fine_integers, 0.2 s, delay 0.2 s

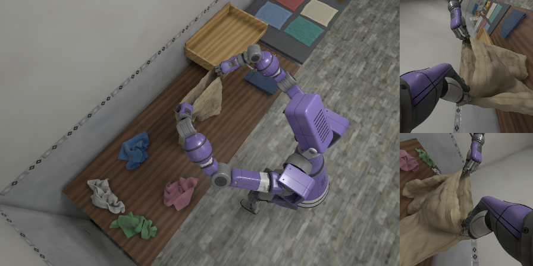R 656 -108 504, 57 0 -82, 28 94 19, 0, tips 16 40 125, 22 52 126, 4 48 125, -13 49 122. L 658 222 502, 57 -1 -82, -27 94 -19, 0, tips 15 -42 125, 22 -53 126, 3 -49 126, -12 -49 122. Base. Camera 235 647 1583, 24 -33 -91, -79 -61 2
65585,-10846,50366,4395,25011,1352,0,1587,3973,12527,2246,5230,12626,367,4840,12483,-1277,4853,12161,65801,22200,50204,-4224,25114,-1382,0,1501,-4232,12545,2217,-5258,12636,252,-4891,12569,-1250,-4878,12226,0,0,0

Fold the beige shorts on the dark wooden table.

65649,-11122,50378,4469,24891,1316,0,1874,7415,10834,1842,2989,11614,430,4160,12010,-1188,4399,11943,65914,22512,50312,-4364,24994,-1342,0,1869,-7773,10818,1853,-2879,11478,472,-3944,12060,-1151,-4324,11960,-12,-6,0
